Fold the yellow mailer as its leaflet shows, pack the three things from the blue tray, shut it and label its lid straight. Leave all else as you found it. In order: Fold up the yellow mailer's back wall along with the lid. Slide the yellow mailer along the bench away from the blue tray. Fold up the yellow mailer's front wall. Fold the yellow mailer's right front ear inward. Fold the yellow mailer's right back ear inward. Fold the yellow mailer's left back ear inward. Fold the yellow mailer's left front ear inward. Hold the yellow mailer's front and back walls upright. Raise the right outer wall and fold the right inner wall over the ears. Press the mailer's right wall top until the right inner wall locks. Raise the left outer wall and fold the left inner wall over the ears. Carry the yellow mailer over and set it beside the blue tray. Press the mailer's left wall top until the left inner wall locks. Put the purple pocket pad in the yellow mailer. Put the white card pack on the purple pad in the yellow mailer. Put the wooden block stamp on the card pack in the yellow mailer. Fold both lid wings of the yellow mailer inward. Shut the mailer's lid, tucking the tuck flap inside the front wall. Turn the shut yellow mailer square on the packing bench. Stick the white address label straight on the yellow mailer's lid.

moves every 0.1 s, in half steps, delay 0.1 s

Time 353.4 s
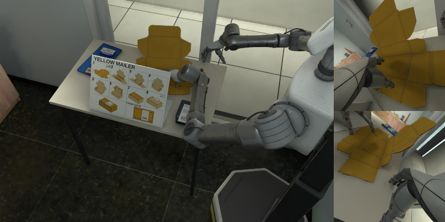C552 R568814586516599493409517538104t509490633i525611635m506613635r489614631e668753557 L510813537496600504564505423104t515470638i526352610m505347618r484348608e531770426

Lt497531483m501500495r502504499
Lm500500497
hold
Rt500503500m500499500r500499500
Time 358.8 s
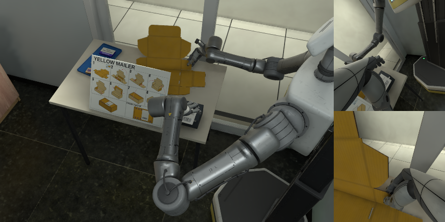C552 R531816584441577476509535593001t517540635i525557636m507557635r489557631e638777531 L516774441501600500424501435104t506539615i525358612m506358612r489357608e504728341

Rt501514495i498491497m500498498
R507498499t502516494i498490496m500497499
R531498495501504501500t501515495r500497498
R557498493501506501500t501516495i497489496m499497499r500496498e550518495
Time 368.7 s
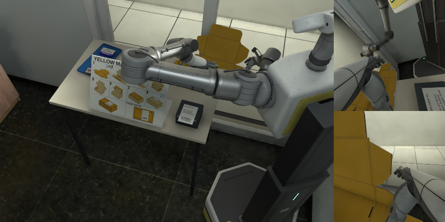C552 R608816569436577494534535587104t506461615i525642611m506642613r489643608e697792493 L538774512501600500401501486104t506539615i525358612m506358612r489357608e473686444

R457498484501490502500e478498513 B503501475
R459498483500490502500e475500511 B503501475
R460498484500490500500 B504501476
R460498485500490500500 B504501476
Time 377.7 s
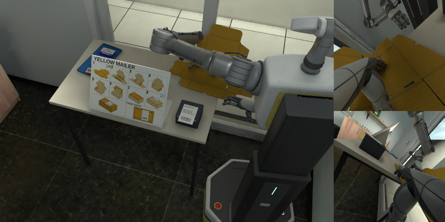C552 R592832498474595518420468550104t506461615i525642611m506642612r489643608e711791500 L549825574502599510406499534104t507525626i525368622m507370621r489370621e494722521

R477582518513490530500e515542420 Lt499484506
R481580520513490528500e505544410 Lt499482506i500512505
R492560524507492519500e501530433 Lt499481506m500503502
R500538533502494510500 Lt499482506
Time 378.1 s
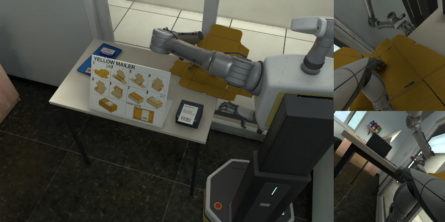C552 R586847502454585525424448539104t506461615i525642611m506643612r489644608e713799485 L549825574502599510406499534104t507525626i525368622m507370621r489370621e494722521

R505518550501496506500 Lt499483506i500511505m500503502
R508508556e500486535 Lt499485506i500510505m500502502
R506502537498498502500e500484536 Lt499487505
Re501492518 Lt499488505i500509505m500501502
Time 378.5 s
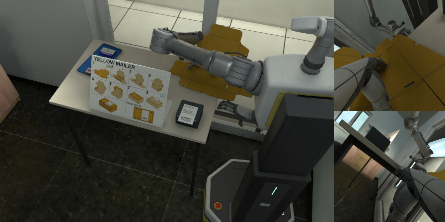C552 R586852510449583524425444535104t506461615i525642611m506642612r489643608e713799485 L549825574502599510406499534104t507525626i525368622m507370621r489370621e494722521

R500498502500500500500 Lt499487505
Lt499487505
Lt499487505
Lt499487505
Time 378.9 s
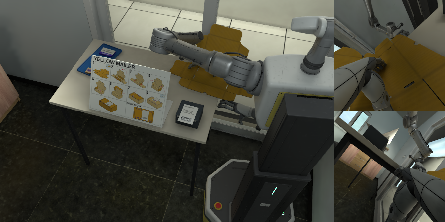C552 R587852512449582524425443535104t506461615i525642611m506642612r489643608e713798487 L549825574502599510406499534104t507525626i525368622m507370621r489370621e494722521

Lt499488505
R500500502 Lt499488505
Lt499487505
Lt499485506i500510505m500502502
Lt499484506i500511505
Lt499484506
Lt499483506
R500486502t500501501i500497504m500497504r500496504 Lt499483506m500503502
R499462504500500502500t501505503i500493507m500493507r500493507 Lt499483506
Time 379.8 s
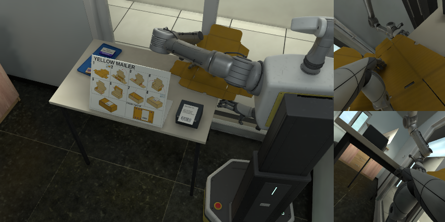C552 R586852512449582524425443535104t506461615i525642611m506642613r489643608e713798487 L549825574502599510406499534104t507525626i525368622m507370621r489370621e494722521

R497442507501502504500t501508507i500490510m500490509r500490509e514486520 Lt499484505m500503502
R497430509503502504500t501510509i500492507m500494505r500495505e512476536 Lt499485505m500502502
R492434512502502502500t500503503i500495504m500495504r500495504 Lt499486505
R478448516500504502500t500502502i500496503m500498502r500498502 Lt499487505i500510505
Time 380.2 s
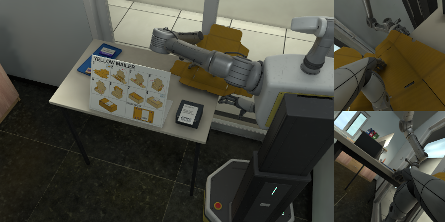C552 R586840514447581525427442535104t506470623i525632622m507631622r488630620e715796491 L549825574502599510406499534104t507525626i525368622m507370621r489370621e494722521

R465462520500508500500t500502501i500498501m500499500 Lt499489505i500509505m500501502
R452468527499510496500t499510505i500495502m500498500 Lt499490504i500508504
R458468530497510492500t499517508i499491504m500495501e451478555 Lt499490504
R478464524494510487500t498517507i499491504 Lt499488505i500508504
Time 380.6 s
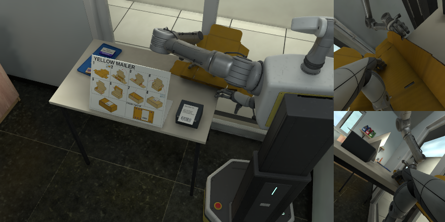C552 R578832518449582528429442540104t507477627i525627624m507629623r490628621e709794497 L549825574503599510406499534104t507526626i524369622m507370622r489370621e494722521

R498462521489510482500t498512504m500496502 Lt499488505
R506460523486508478500t498506501i500498501m500498502 Lt499488505
R506460525486508476500t498487494i501505500m500500503r498497503 Lt499486505i500510505m500502502
R506466525484508476500t498483493i501509497m500504500r497500501e470436572 Lt499485506
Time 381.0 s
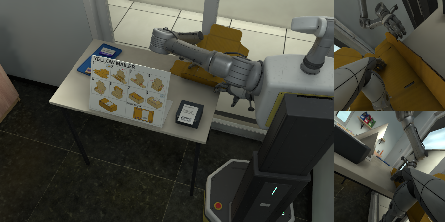C552 R578824523465591523424458549104t508487632i524621628m507625627r491627622e702782515 L549825574502599510406499534104t507525626i525368622m507370621r489370621e494722521

R506470525484508476500t498485493m500505498r497503499 Lt499484506i500511505
R507472527483508474500r496505497 Lt499485505
R505474528483504474500i500501499r496505497 Lt499484506
R505478530483504474500r496504497 Lt499484505
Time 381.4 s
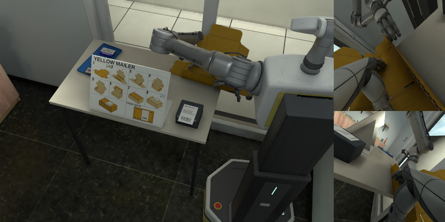C552 R580819527481597514420476556104t507474626i525628625m507629625r490627622e697772525 L549825574502599510406499534104t507525626i524368622m507370621r489370621e494722521

R507480531485502474500r496505497 Lt499486505
R507482529487502474500 Lt499486505i500510505
R505486530488500476500e466430536 Lt499488505i500509505
R505490532489500473500t500498499r495504499 Lt499489504i500509504m500501501
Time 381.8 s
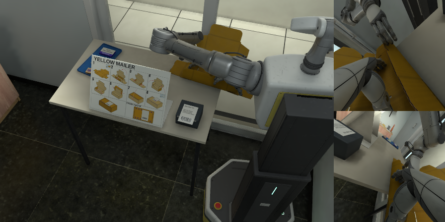C552 R582815531500600504418498557104t507475626i525629624m507629625r490629620e691758534 L549825574502599510406499534104t507525626i524368622m507370621r489370621e494722521

R508496537492498475500 Lt499490504i500508504m500501502
R513506540494496477500 Lt499490504
R515514540497496480500 Lt499490504m500501502
R516522536497498484500r493502500 Lt499490504
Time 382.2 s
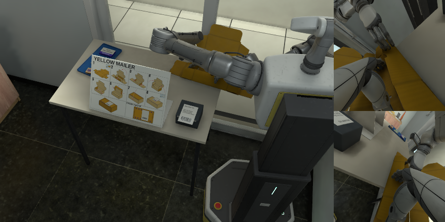C552 R585815537517599499416515552104t507474626i525629624m507629625r493630620e684745540 L549825574502599510406499534104t507525626i524368622m506370621r489370621e494722521

R514526532496500489500r492503500 Lt499489504
Rr488503501 Lt499489505
Rr486503501 Lt499489505i501509505
Rr484504501 Lt499488504
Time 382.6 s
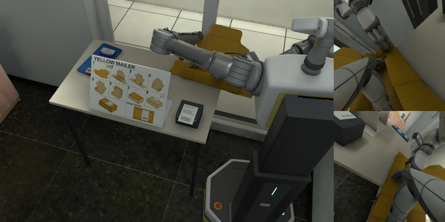C552 R586815540519598502414515548104t507474625i525629624m509630624r496629619e684742541 L549825574503599510406499534104t507526626i524369622m506371622r489370621e494723521

Rr483504502 Lt499484506i501510505m501502502
Rr482504502 Lt499482506i501511505
Rr481504502 Lt499484506i501510505
Rr481504501 Lt499486505m500501501
Rr480504500 Lt499488505i501509504
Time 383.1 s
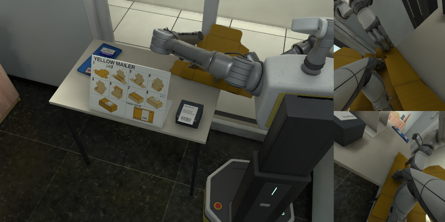C552 R586815539518598503413515547104t507474625i525629624m508630624r495629620e684742541 L549825574503599510406499534104t507525626i524369623m506371622r489370621e494723521

Rr479504500 Lt499489504i501508504
R507518515492514491500r478504500 Lt499490504m501500501
R501510504491518497500 Lt499488504m501501501
R495504495492518503500r479504499 Lt499489504
R494500491495518509500r480502499 Lt499489504
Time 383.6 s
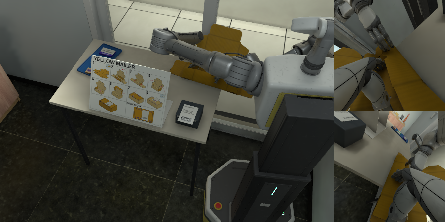C552 R585815538516599502414513549104t507474625i525629624m507630624r491630621e685744540 L549825574502599510406499534104t507525626i524369622m506370622r489370621e494722521

R496498489498516513500e508524490 Lt499490504m500501502
R496500489502514514500r485500499 Lt499491504i501508504
R496504487505510515500r494499499 Lt499492504
R495506485505508517500r500499500 Lt499492503m500500501
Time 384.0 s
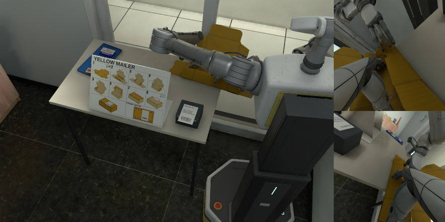C552 R583814534507600502416505555104t507474625i525629624m507630624r473634620e687749538 L549825574502600510406499534104t507525626i524368622m506370621r489370621e494722521

R495506485505506517500r505498501 Lt499489504i500509504m500501501
R497510482505504517500r506496502 Lt499484506i500511505m500502502
R497514482507502517500r507494503 Lt499485506i500511505
R497516482507500517500r507492504 Lt499486505i500510505
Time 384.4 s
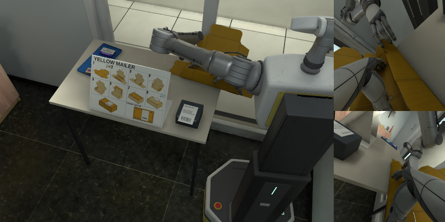C552 R582815531495600507418492557104t507474625i525629624m507630624r474635618e692758534 L549825574502599510406499534104t507525626i524368622m507370621r489370621e494722521

R495518483507500515500r508490505 Lt499485505
R497520482505500515500r508488506 Lt499484505i500511505
R497524484505498515500r508486507 Lt499485505
R500526486504498513500r507484507e519538470 Lt499487505i500510505m500502502
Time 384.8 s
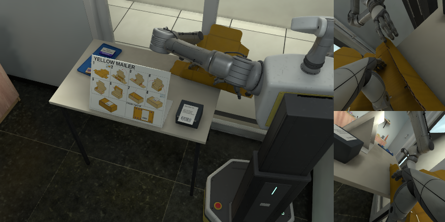C552 R580817528482597515421476556104t507474625i525629624m507630624r481637616e696768527 L549825574502599510406499534104t507525626i524368622m507370621r489370621e494722521

R500530486504498513500r504483508e517536471 Lt499489505i500509505m500501502
R500532486504496513500r503481509 Lt499490504i500508504
R505534483504496513500r502479509 Lt499491504
R513538480504496513500r501477510 Lt499488505i500509505
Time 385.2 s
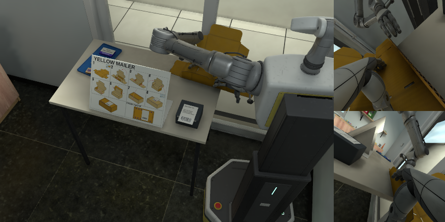C552 R579820525469593522423462551104t507474625i525629624m507630624r489638616e700777520 L549825574502599510406499534104t507525626i524369622m506370622r489370621e494722521

R522542476505496515500r498477510 Lt499488505
R527534469507494519500r499502500 Lt499486505i500510505m500502502
R525528471506494513500r499512496 Lt499485506
R513514483503498506500r500513495 Lt499485506
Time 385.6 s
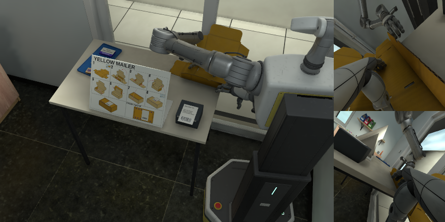C552 R582827520458587526426450546104t507474625i525629624m507630624r489616626e709787507 L549825574502599510406499534104t507525626i524369623m506370622r489370621e494722521

R504504497500500502500 Lt499487505
Lt499485505
Lt499484506i500511505
Re502508486 Lt499485506
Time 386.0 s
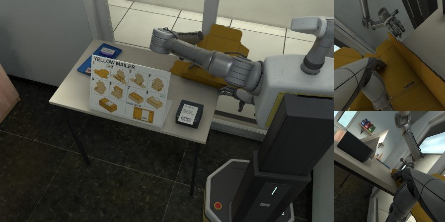C552 R584828518455585527427447544104t507474625i525629624m507630624r489629621e711789503 L549825574502599510406499534104t507525627i524369623m506370622r489370621e494722521

R500500500e505532448 Lt499486505i500510505
Re504550420 Lt499486505
Re500552409 Lt499484506i500511505
Re494548408 Lt499485505
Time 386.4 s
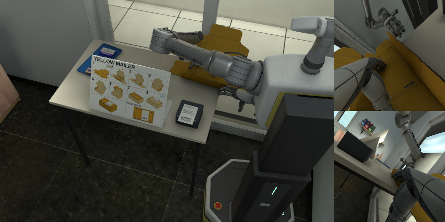C552 R584828517455585527427448544104t507474626i525629624m507630624r489629621e712795494 L549825574502599510406499534104t507524627i524368623m506370622r489370621e494722521

Re488542409 Lt499487505i500510505
Re480538410 Lt499487505
Re477532417 Lt499488504i501509504
Re485520446 Lt499489504m500501501
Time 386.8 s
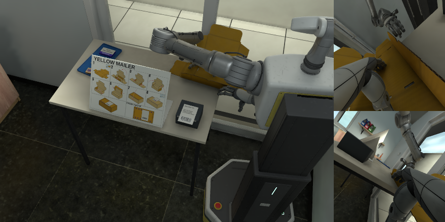C552 R584828517455585526427448544104t507474626i525629624m507630624r489629621e710804475 L549825574502599510406499534104t507525626i524369623m506370622r489370621e494722521

Lt499490504
Lt499490504i500508504
Lt499490504m500501502
Lt499488505i500509505
